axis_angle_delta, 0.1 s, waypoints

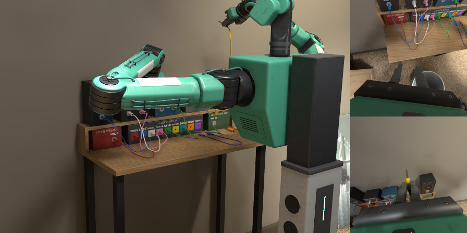R 625 -232 574, 88 -1 -47, -1 -100 0, 12. L 433 326 287, 44 -15 -89, -35 -94 -1, 34. Base. Camera -1108 1249 632, 80 -55 -22, -56 -83 1

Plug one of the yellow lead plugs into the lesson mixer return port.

right position: -0.1 0.0 -0.1; rotation: -0.07 0.99 -0.12 0.6; gripper: 0.0
left position: 0.0 0.0 0.0; rotation: 0.61 0.33 0.72 0.2
base: 0.0 0.0 0.0
